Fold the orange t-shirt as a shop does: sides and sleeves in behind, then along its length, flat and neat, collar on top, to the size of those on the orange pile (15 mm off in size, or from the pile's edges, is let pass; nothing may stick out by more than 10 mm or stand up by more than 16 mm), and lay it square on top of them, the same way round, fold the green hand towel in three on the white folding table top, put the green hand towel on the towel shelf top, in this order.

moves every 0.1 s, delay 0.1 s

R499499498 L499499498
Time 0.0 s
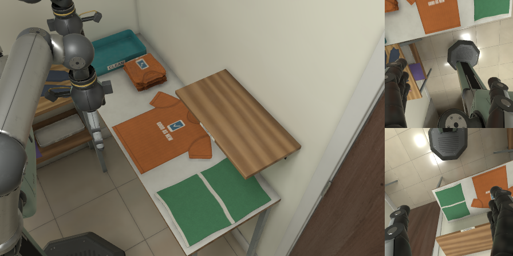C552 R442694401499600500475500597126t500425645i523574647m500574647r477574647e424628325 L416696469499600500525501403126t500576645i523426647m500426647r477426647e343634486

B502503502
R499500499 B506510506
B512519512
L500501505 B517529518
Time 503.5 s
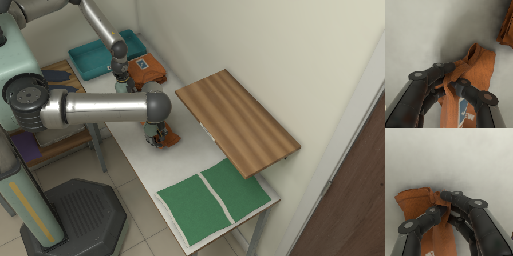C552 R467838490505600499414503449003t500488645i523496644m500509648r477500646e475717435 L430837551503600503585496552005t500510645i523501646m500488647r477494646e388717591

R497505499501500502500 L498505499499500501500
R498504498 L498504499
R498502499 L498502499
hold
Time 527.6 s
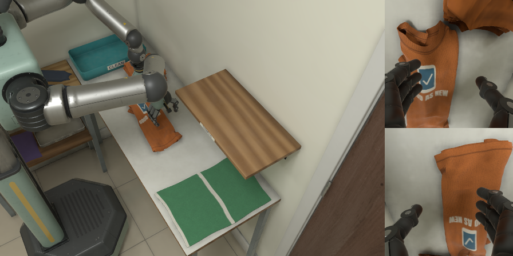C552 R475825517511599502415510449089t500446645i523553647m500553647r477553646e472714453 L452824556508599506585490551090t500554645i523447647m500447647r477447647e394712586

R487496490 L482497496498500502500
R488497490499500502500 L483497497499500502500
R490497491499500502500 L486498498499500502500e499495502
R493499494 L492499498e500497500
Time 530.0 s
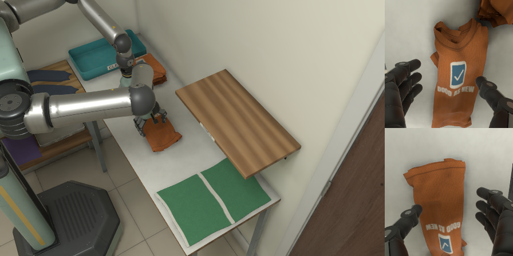C552 R462824502506600500412506453088t500447645i523552647m500553647r477553646e463713438 L439823545505600503588495547088t500553645i523447647m500448647r477448647e387710583

R503499503500499500500t500510500i500490500m500490500r500490500 L499498507500499500500t500490500i500510500m500510500r500510500
R503500503i500489500m500489500r500489500 L500500507i500511500m500511500r500511500
R504500503t500505500i500489500m500488500r500489500 L500500508t500495500i500511500m500511500r500511500
R504500504499500500500t500504500i500489500m500488500r500488500 L500500508t500496500i500511500m500511500r500511500
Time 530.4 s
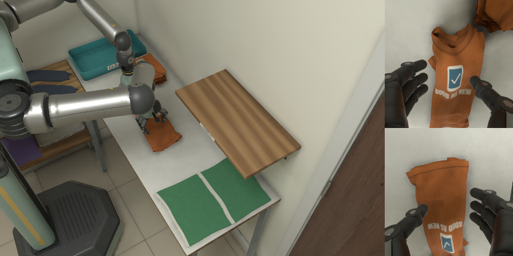C552 R464823503506600500412505452067t500457645i523541647m500541647r477541646e463713439 L439823549504600503588495548066t500543645i523458647m500459647r477459647e386710584

R504500504t500506500i500488500m500488500r500488500 L500500508500499501500t500495500i500512500m500512500r500512500
R504500503500499500500t500509500i500488500m500489500r500488500 L500500508t500492500i500512500m500512500r500512500
R505500503500499500500t500511500i500489500m500489500r500489500 L500500509t500490500i500512500m500511500r500512500
R505501503t500512500i500495500m500495500r500495500 L500501509499499500500t500488500i500506500m500505500r500505500
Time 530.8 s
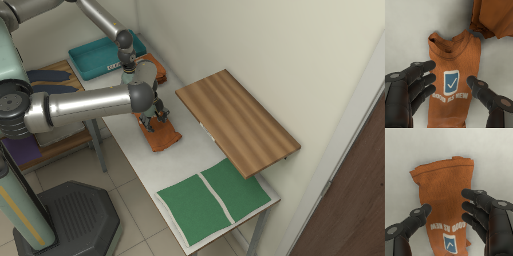C552 R466824505506600499413505451046t500464645i523527647m500527647r477527647e462714441 L440823552503600503587496548046t500537645i523472647m500473647r477473647e385710585

R505501504499499501500t500512500i500496500m500495500r500496500 L500501509t500488500i500505500m500504500r500504500
R505501504t500503499m500497499 L501501509t500498499i500503499
R505501503t500501500m500498500r500499500 L501501509500499500500t500495498i500506499m500505499r500505499
R505502503t500502500r500499500 L501501508t500497500i500501500m500501500r500501500
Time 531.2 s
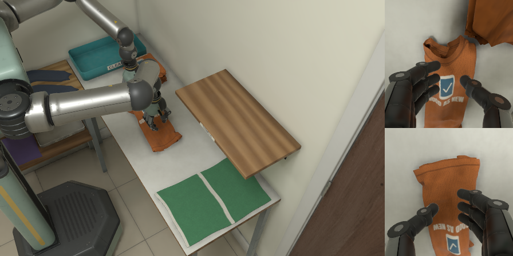C552 R469825507505600498413503451030t500474645i523522647m500521646r477522646e461714444 L440824557503600502587496549032t500528645i523478646m500478647r477478647e384711586

R505502503500499500500t500503500i500499500m500499500 L501501508500499501500t500498500r500501500
R504502503t500508498i500496499m500496499r500496499 L501502508t500494499i500502499m500503499r500503499
R504502503499499500500t500502500i500499500m500499500r500500501 L501502507t500499500i500499500m500499500r500499500
R505502503t500503500i500499500m500499500r500499500 L502502507t500498500i500501500m500501500r500501500
